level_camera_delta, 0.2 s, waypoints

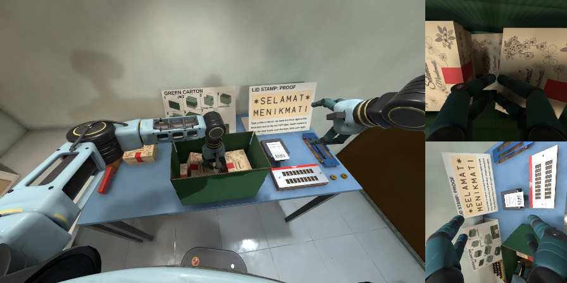R 340 297 336, 3 76 64, -4 64 -76, 104, tips 18 -60 131, 19 60 131, -19 60 131, -19 -60 131. L 4 520 330, 1 100 0, -98 1 -20, 1, tips 18 9 127, 19 -8 130, -19 -10 130, -19 4 128. Base. Head 6 49. Camera 670, 0 75 66, 100 0 0

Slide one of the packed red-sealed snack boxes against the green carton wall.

R502501502500500500499i500500501m500500501r500500500 L532508505500500500516t500509504i500493500m500495500r500511503 B500500500 E501500
